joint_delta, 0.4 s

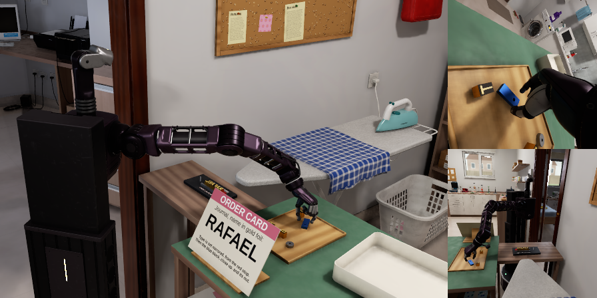R joints 3 101 -50 66 76 -55 81, 195 -728 885, -25 3 -97, -12 -99 0, 19, tips 12 17 105, 13 62 106, 5 36 62, -8 34 55, -18 33 50. Torso joints 649. Base. Camera -1348 -766 1805, 89 20 -40, 23 -97 3

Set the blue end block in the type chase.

R497476514482480496493498t500503500i500497500m500500499r500500500l500500499 B500500500
